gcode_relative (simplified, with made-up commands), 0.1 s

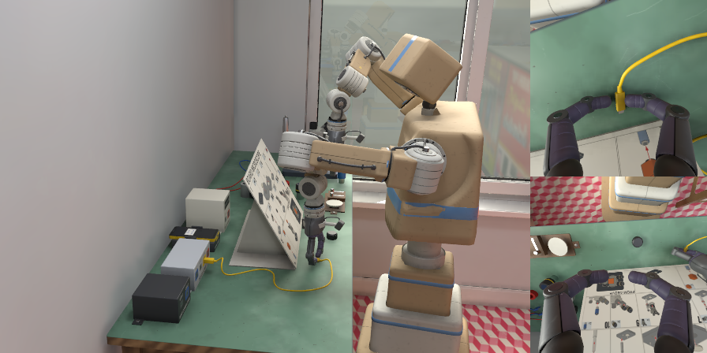R 299 -99 193, 0 0 -100, -5 100 0, 25, tips 0 -21 130, 0 21 130. L 300 132 -2, -8 1 -100, 10 99 0, 17, tips 0 16 128, 0 -17 127. Base. Camera 27 1638 785, 26 -91 -33, -96 -28 1

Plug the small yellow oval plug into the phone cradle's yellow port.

T2 G91 G1 X1.1 Y0.3 Z-0.1 A0.4 B2.8 C0.5 S0.0
T2 M100 (thumb) 0.0 1.3 2.5
T2 M100 (index) 0.0 -1.6 2.9
